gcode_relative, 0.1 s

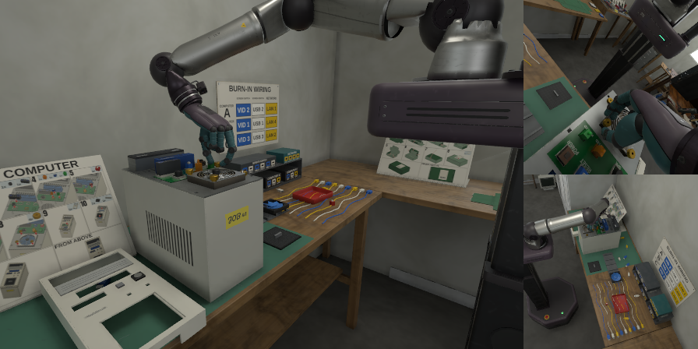R 492 170 276, 1 -1 -100, -94 -34 -1, 22, tips 15 28 124, 24 65 125, 7 65 125, -10 40 66, -21 39 59. Base. Camera -26 614 422, 63 -73 -26, -76 -65 0

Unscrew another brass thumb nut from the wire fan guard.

G91 G1 X-0.5 Y0.0 Z-1.4 A0.1 B0.1 C-6.7 S21.3
